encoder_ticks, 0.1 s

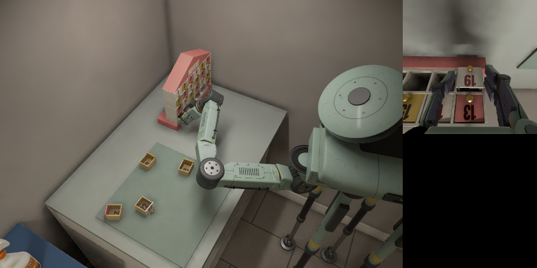R joints -25 99 82 108 -66 -82 -71, 780 -267 77, 59 -14 -79, 23 97 0, 58. Torso joints 555. Base. Camera 406 774 1255, 18 -62 -76, -97 -26 -1
1758,3174,2980,3279,1302,1116,1235,58,555,0,0,2048

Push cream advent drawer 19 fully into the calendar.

1751,3174,2977,3297,1301,1109,1225,58,555,0,0,2048
